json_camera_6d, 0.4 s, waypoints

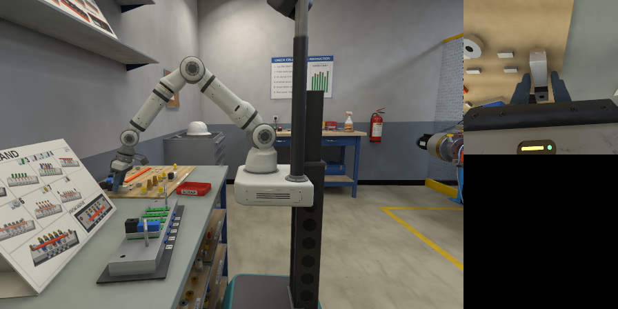R -485 137 1037, -31 94 17, -1 18 -98, 32. Base. Camera 347, -2 -98 -18
{"arm": {"position": [-0.485, 0.137, 1.037], "rotation": [0.951, 0.305, 0.048, -0.007, 0.176, -0.984], "gripper": 0.032}, "base": [0.000, 0.000, 0.000]}

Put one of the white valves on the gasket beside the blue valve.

{"arm": {"position": [-0.485, 0.137, 1.038], "rotation": [0.951, 0.307, 0.047, -0.007, 0.173, -0.985], "gripper": 0.009}, "base": [0.000, 0.000, 0.000]}
